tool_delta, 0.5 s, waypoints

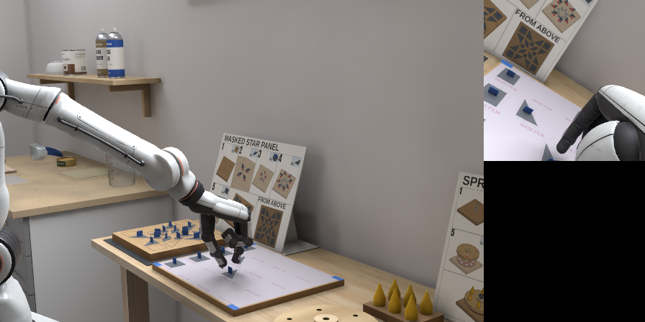R -44 509 1572, 9 99 6, 89 -11 43, 3, tips 22 49 176, 22 84 178, 9 62 105, -14 57 94, -31 56 84. Base. Camera 563, 0 17 99, 100 3 0

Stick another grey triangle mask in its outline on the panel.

R499500514500498500497t500505500i501492500m500500500r500500499l500500500
